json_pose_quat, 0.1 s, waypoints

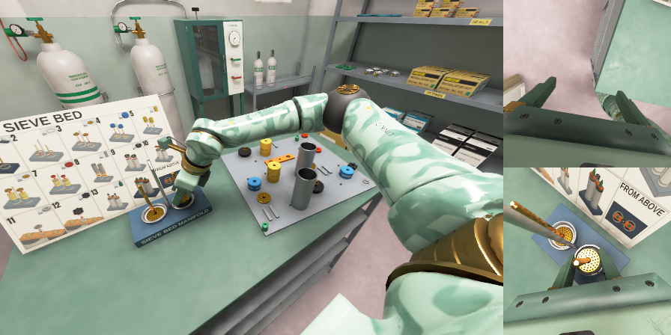R 562 -75 69, 31 41 -86, 80 -60 0, 43. L 410 407 232, 0 0 -100, 0 -100 0, 110. Base. Head -34 40. Camera 164 -48 457, 63 -43 -65, -56 -83 0
{"right": {"position": [0.562, -0.075, 0.069], "rotation": [0.119, -0.863, -0.429, -0.238], "gripper": 0.043}, "left": {"position": [0.410, 0.407, 0.232], "rotation": [0.000, 1.000, 0.000, -0.001], "gripper": 0.110}, "base": [0.000, 0.000, 0.000], "head": [-0.598, 0.701]}

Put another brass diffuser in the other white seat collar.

{"right": {"position": [0.562, -0.075, 0.060], "rotation": [0.119, -0.866, -0.423, -0.240], "gripper": 0.033}, "left": {"position": [0.409, 0.407, 0.232]}, "head": [-0.596, 0.701]}
